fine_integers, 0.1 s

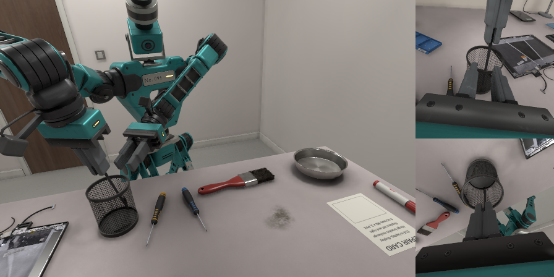R 423 -396 157, -13 22 -97, -85 -52 0, 5. L 396 -331 124, 40 -85 -34, -90 -43 0, 27. Camera 846 -504 369, -64 65 -41, 73 68 -7
42270,-39624,15674,-26100,14655,3433,455,39614,-33100,12365,18249,-11557,12820,2652

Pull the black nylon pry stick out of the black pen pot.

42410,-39682,15627,-26222,14412,3420,0,39616,-33103,12363,18250,-11556,12820,2652
